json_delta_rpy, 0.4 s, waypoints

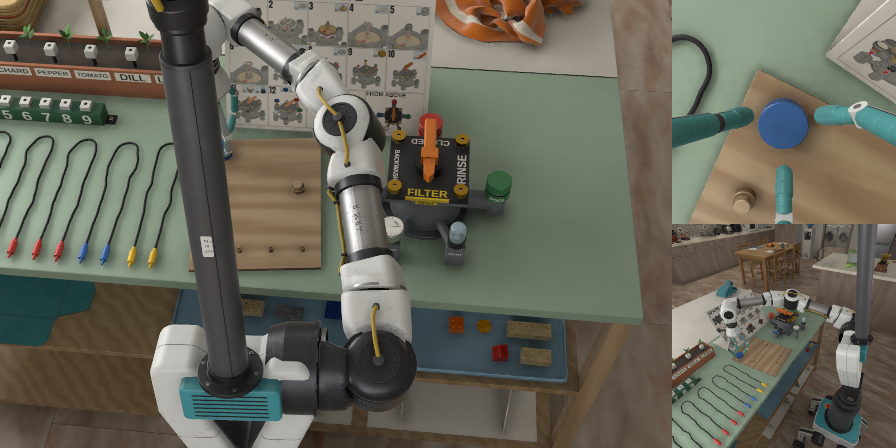R 699 123 50, 0 0 -100, -2 -100 0, 57, tips 0 -35 199, 31 18 200, -30 18 200. Base. Camera -455 -190 1411, 57 4 -82, 4 -100 -2

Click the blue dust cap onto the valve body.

{"arm": {"position": {"x": -0.6, "y": 0.2, "z": -28.1}, "rotation": {"roll": 0.0, "pitch": -0.1, "yaw": 0.0}, "thumb": {"thumb_x": 0.0, "thumb_y": 0.5, "thumb_z": 0.0}, "index": {"index_x": -0.1, "index_y": -0.2, "index_z": 0.0}, "middle": {"middle_x": 0.0, "middle_y": 0.6, "middle_z": 0.0}}, "base": {"forward": 0.0, "left": 0.2, "turn_left": 0.0}}
